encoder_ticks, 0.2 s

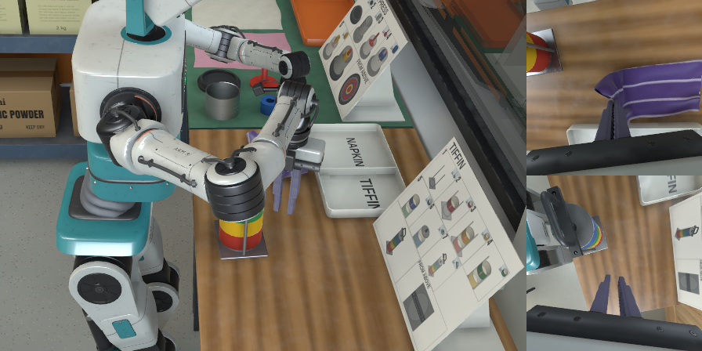R joints 111 53 -100 125 104 -89 -2, 360 -200 217, 0 0 -100, 95 -30 0, 18. L joints 47 40 -53 114 65 -101 -113, 408 161 71, 2 -11 -99, -12 99 -11, 2. Torso joints 385. Base. Camera 187 -1411 1222, 8 79 -61, 100 -5 7
3305,2650,913,3465,3230,1041,2026,18,2581,2503,1446,3344,2786,897,757,2,385,0,0,2048

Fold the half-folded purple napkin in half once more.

3305,2650,913,3465,3230,1041,2026,18,2539,2633,1547,3384,2899,956,678,0,385,0,0,2048
